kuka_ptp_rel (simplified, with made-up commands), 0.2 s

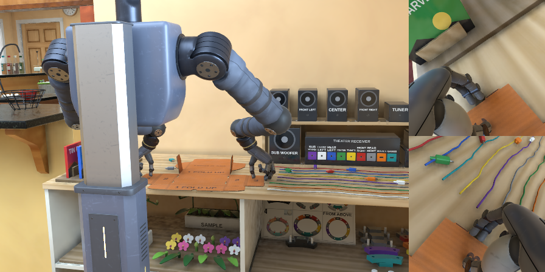R joints 44 32 -62 74 24 -87 122, 589 -291 18, 11 15 -98, 19 -97 -13, 33, tips 15 23 124, 24 71 125, 6 71 125, -10 40 66, -21 39 59. L joints 49 23 -75 77 30 -98 144, 550 188 19, 13 -13 -98, -3 -99 13, 34, tips 15 -22 124, 24 -71 125, 6 -71 125, -10 -40 66, -22 -39 59. Torso joints 732. Base. Camera -1089 -504 479, 95 25 -17, 25 -97 -3

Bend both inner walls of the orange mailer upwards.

R: PTP_REL {A1 0.03, A2 -0.76, A3 -0.07, A4 -0.18, A5 -0.31, A6 -0.42, A7 0.33}
R: GRIP(33.0)
L: PTP_REL {A1 0.10, A2 -0.95, A3 0.04, A4 -0.64, A5 -0.15, A6 -0.28, A7 0.12}
